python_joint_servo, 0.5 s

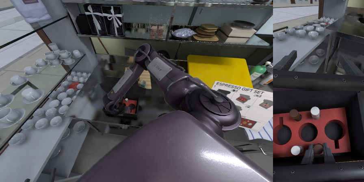R joints 87 23 -130 104 -67 -31 44, 423 -199 904, 27 -33 -91, -77 -64 0, 22. L joints -40 57 -13 94 21 25 -135, 407 373 909, 90 -33 -29, -35 -94 -4, 110. Torso joints 873. Base. Head -42 52. Camera 110 -48 1577, 46 -41 -79, -67 -74 0
right.servo_j([1.526, 0.410, -2.273, 1.814, -1.177, -0.536, 0.765])
right.gripper.move(0.022)
left.servo_j([-0.700, 0.991, -0.232, 1.636, 0.361, 0.430, -2.353])
left.gripper.move(0.110)
torso.move(0.873)
base.move(0.000, 0.000, 0.000)
head.move(-0.733, 0.908)

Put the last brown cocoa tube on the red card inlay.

right.servo_j([1.488, 0.418, -2.253, 1.786, -1.175, -0.560, 0.738])
right.gripper.move(0.013)
head.move(-0.731, 0.908)
